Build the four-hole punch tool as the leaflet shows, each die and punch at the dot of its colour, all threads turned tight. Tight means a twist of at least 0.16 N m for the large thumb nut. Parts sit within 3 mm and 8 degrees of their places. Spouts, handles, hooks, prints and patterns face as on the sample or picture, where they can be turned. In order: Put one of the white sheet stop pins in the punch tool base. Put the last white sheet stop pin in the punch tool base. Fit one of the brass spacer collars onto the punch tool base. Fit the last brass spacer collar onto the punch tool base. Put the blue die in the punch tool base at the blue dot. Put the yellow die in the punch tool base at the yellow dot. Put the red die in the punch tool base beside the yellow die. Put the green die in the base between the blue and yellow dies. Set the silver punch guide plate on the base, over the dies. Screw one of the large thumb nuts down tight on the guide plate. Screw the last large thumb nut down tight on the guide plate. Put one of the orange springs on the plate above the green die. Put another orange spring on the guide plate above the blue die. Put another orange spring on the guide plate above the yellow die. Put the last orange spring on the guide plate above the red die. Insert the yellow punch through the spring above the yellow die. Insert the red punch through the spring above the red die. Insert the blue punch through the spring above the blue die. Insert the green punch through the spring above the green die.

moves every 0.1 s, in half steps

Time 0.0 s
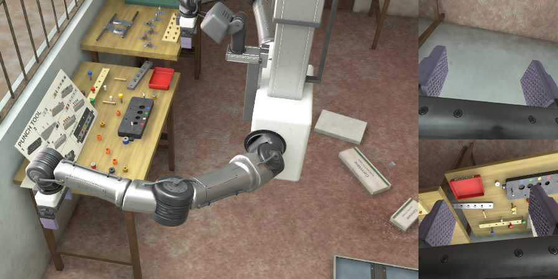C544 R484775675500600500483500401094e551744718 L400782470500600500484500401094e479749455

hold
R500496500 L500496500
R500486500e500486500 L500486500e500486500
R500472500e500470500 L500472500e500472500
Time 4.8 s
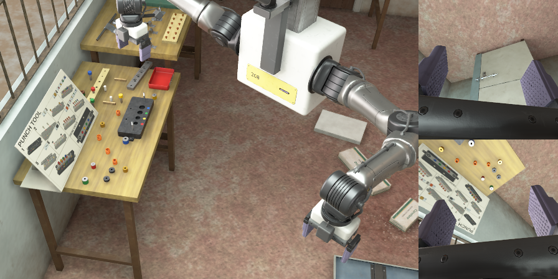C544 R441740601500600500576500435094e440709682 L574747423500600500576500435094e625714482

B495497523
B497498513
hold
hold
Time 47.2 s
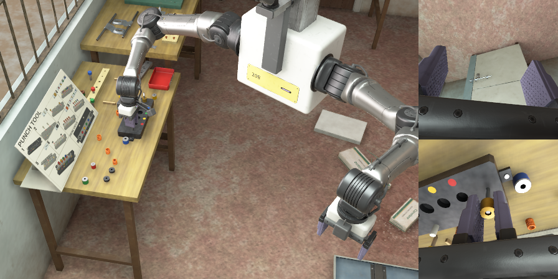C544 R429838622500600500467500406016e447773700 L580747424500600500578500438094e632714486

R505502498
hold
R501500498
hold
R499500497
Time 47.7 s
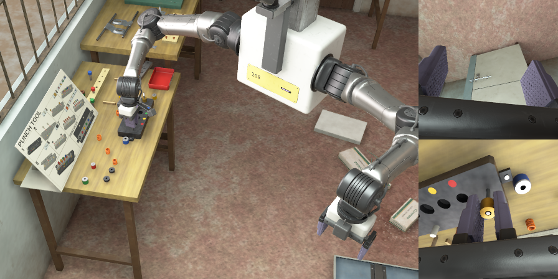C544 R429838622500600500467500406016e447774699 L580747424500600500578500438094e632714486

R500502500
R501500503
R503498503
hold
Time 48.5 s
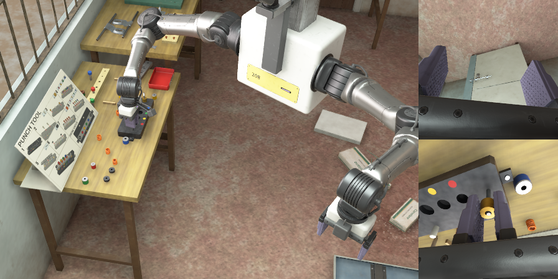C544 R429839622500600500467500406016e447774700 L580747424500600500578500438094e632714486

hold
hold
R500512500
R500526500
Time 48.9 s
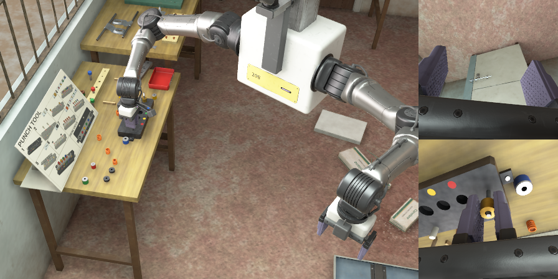C544 R429840622500600500467500406016e448775699 L580747424500600500578500438094e632714486

R502532501
R502528501500500500510
R502518501
hold
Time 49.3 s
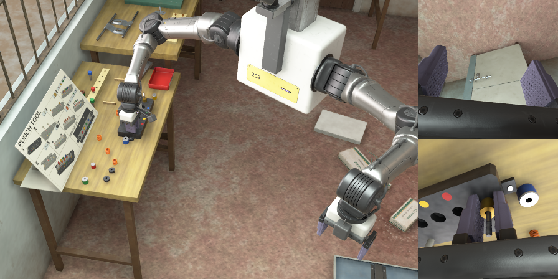C544 R429846622500600500467500406016e449779699 L580747424500600500578500438094e632714486

hold
hold
hold
R498496499
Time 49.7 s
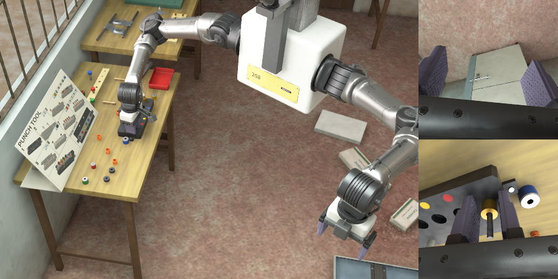C544 R430846622500600500467500406026e449779699 L580747424500600500578500438094e632714486

R498482499
R500464500500502500500
R498448499500504500500
R499440497500508500513
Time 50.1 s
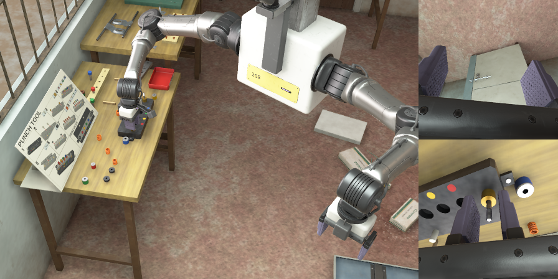C544 R429839622500600500465500406026e447774700 L580747424500600500578500438094e632714486

R496448494500518500500e492474503
R494460493500526500500e498496499
R496474489500532500500e499506497
R494482489500534500500e499512493
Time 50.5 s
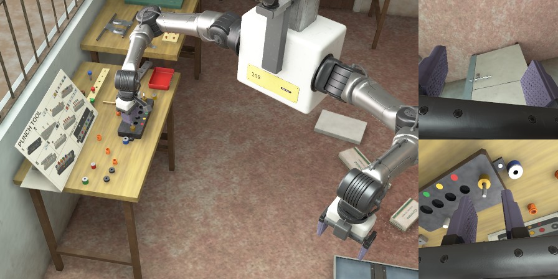C544 R429830621500600500449500414038e446771699 L580747424500600500578500438094e632714486

R492488488500536500500
R492494488500536500500
R494500489500536500500
R496502489500536500500
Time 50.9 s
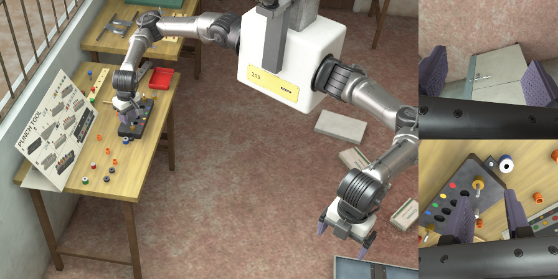C544 R427828618500600500428500430039e446775697 L580747424500600500578500438094e632714486

R494504489500536500500
R494506489500536500500
R492508488498536499500
R493510490500534500500
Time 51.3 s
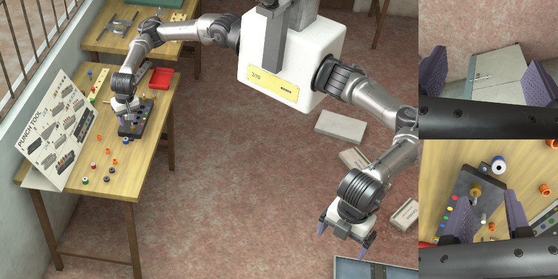C544 R426829615500600500412500453039e447781695 L580747424500600500578500438094e632714486

R494514489500534500500
R494516489500536500500e509536485
R494520489500536500500
R494524489500534500500
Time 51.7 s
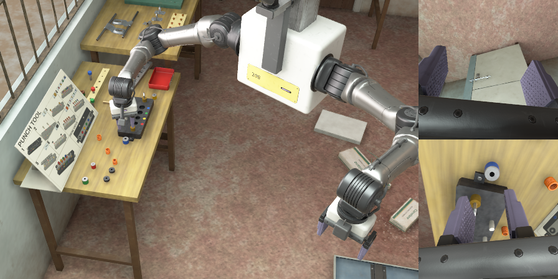C544 R424833613500600500403500478039e449788691 L580747424500600500578500438094e632714486

R493528490500532500500
R495532491500528500500
R496534494499518502500
R499532497499510502500
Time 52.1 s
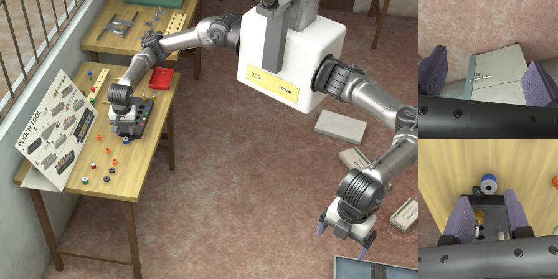C544 R423840611500600500400500498039e451794688 L580747424500600500578500438094e632714486

R500520500
hold
hold
hold
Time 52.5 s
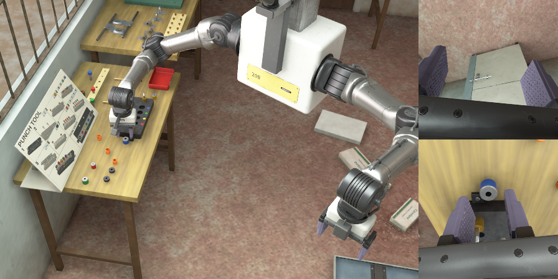C544 R423842611500600499400500499039e451795688 L580747424500600500578500438094e632714486

R498514499
R498530499503500499500
R501536498
R501532498
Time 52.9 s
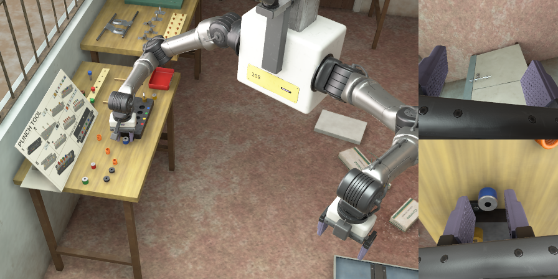C544 R423847611500600501400500499039e452797687 L580747424500600500578500438094e632714486

R500520500
hold
hold
R500500500500500500460
hold
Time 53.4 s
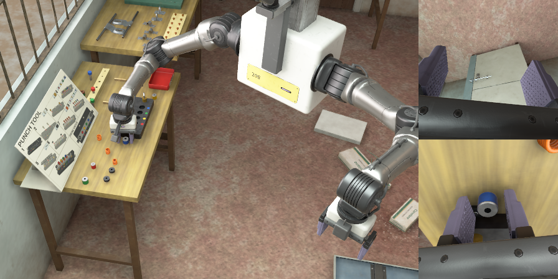C544 R423850611500600501400500499039e453798687 L580747424500600500578500438094e632714486

hold
hold
hold
hold
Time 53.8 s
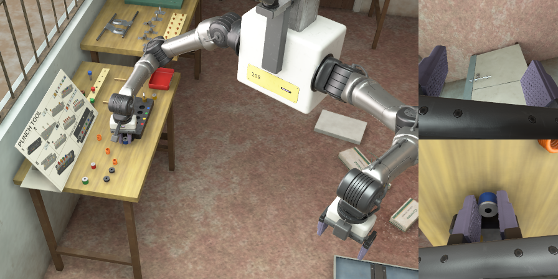C544 R423850611500600501400500499023e453798687 L580747424500600500578500438094e632714486

R500496500
R500482500
R500466500e496492505
R499452502e493486506
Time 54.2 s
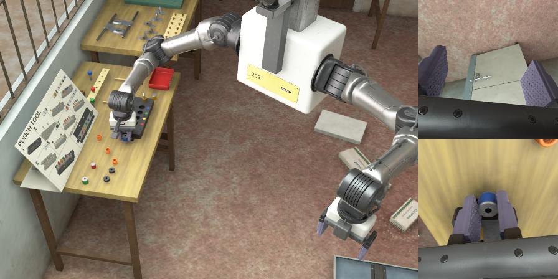C544 R423845611500600500400500499023e452797687 L580747424500600500578500438094e632714486

R502440505e490474513
R505430522e489458528
R509430542
R515446562e506438564
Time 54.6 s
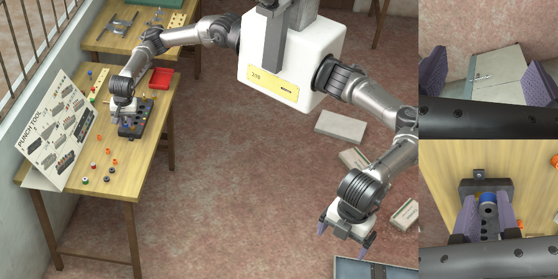C544 R425830617500600500400500499023e450788693 L580747424500600500578500438094e632714486

R520462575e528458573
R524482586e559494573
R527498594e581514573
R525514598500500500500e592520569
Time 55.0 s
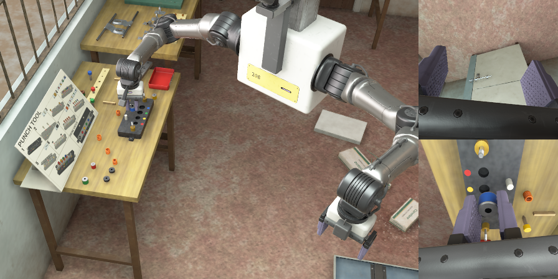C544 R429827634500600500400500499023e461784709 L580746424500600500578500438094e632714486

R523524599
R522538592
R521548578
R515550553
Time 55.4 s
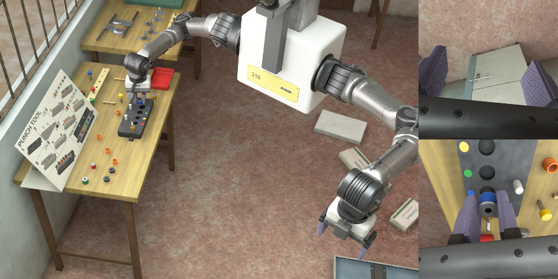C544 R435836655500600500400500499023e481788720 L580747424500600500578500438094e632714486

R507544528
R500526509
hold
hold
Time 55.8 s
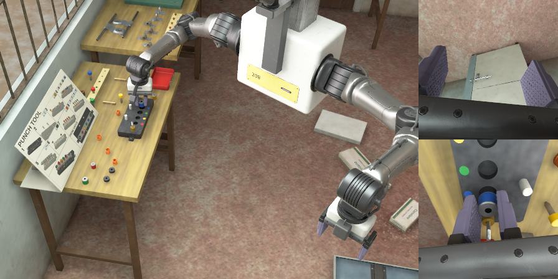C544 R435841657500600500400500499023e485789721 L580747424500600500578500438094e632714486

R500508500
R500514500
R500512500
R500508500
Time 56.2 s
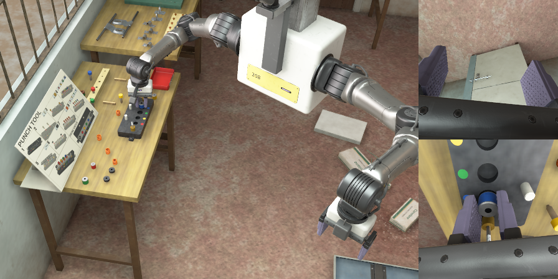C544 R435843657500600500400500499023e485790721 L580747424500600500578500438094e632714486

R500506500
R500508500
R500514500
R500518500
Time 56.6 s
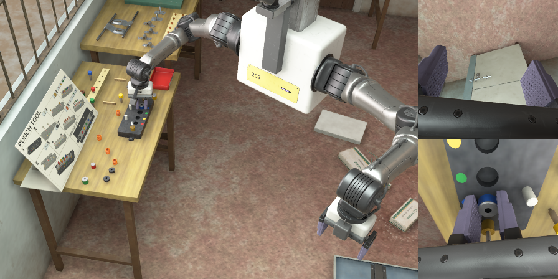C544 R435845657500600500400500499023e485790721 L580747424500600500578500438094e632714486

R500512500
hold
hold
R500502500
R500502500500500500510
R500500500500500500509
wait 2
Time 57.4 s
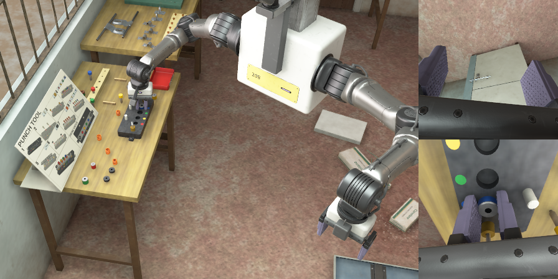C544 R435846657500600500400500499026e485790721 L580747424500600500578500438094e632714486

hold
hold
R500498500
R500484500
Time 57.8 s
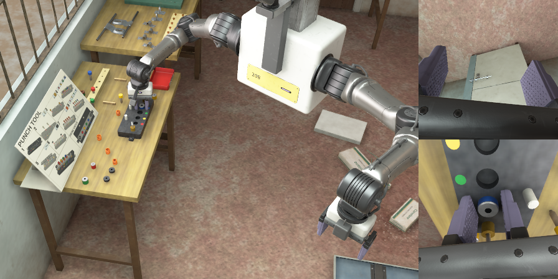C544 R435846657500600500400500499032e485790721 L580747424500600500578500438094e632714486

R502466501
R504448506
R508440517500500500503
R516448536
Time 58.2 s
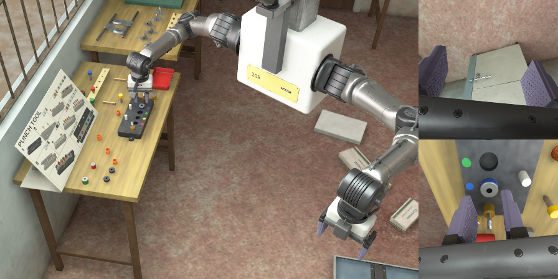C544 R436836658500600500400500499032e486787723 L580747424500600500578500438094e632714486

R528464555e559492525
R535486571e589518517
R539508578e601526511
R534532564e591534498
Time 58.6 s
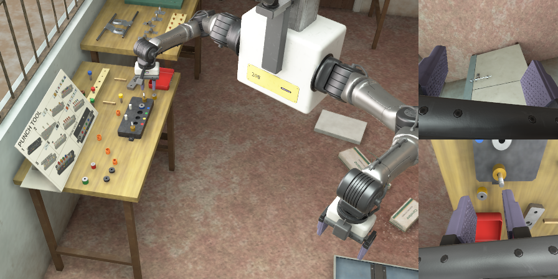C544 R442831670500600500400500499035e503789727 L580747424500600500578500438094e632714486

R522546548e569532490
R511548525e537522491
R503540508e514512493
R499522502
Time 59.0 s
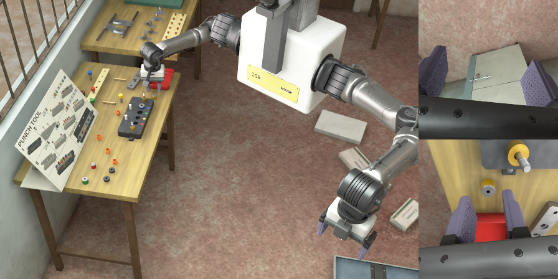C544 R446841679500600500400500499035e513794725 L580747424500600500578500438094e632714486

R500506500
hold
hold
R500516500
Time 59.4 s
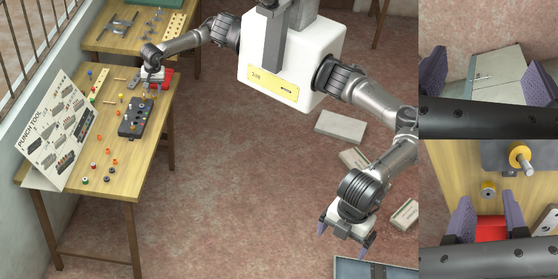C544 R446842679500600500400500499035e513794725 L580747424500600500578500438094e632714486

R500530500
R500536500
R501532498
R500520500
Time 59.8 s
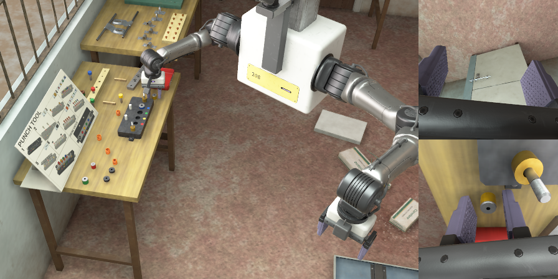C544 R446850679500600500400500499035e514796724 L580747424500600500578500438094e632714486

hold
hold
R500500500500500500465
hold
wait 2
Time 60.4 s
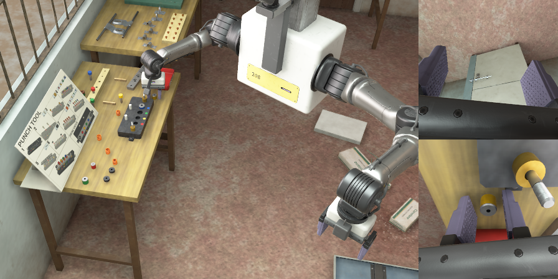C544 R446850679500600500400500499031e514797724 L580747424500600500578500438094e632714486

hold
hold
hold
hold
R500496500
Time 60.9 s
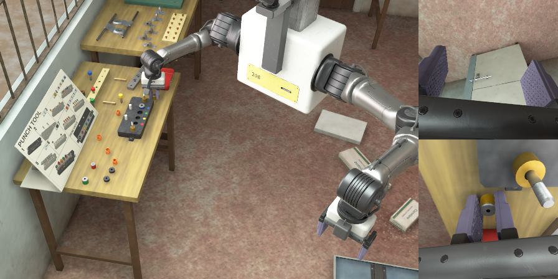C544 R446850679500600500400500499019e514797724 L580747424500600500578500438094e632714486

R500482500
R500464500
R497442492
R493426481e475488506
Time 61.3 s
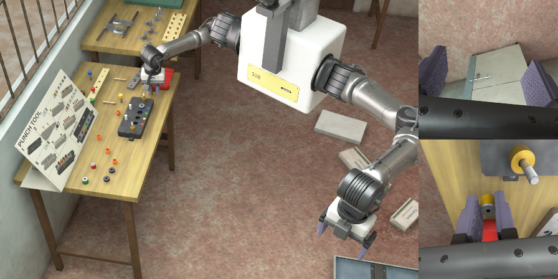C544 R446842678500600500400500499019e513794725 L580747424500600500578500438094e632714486

R485428462e455498497
R478440439
R470460418
R465482404
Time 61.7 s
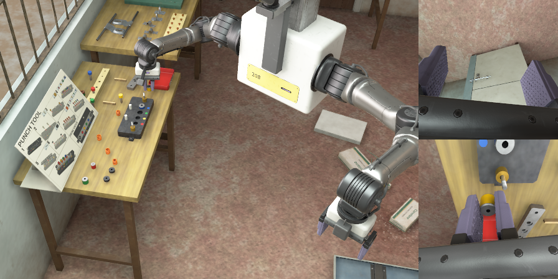C544 R442830666500600500400500499019e499795723 L580747424500600500578500438094e632714486

R465504400e387486468
R467520401e391480465
R470534418e416496459
R476544434e444512459
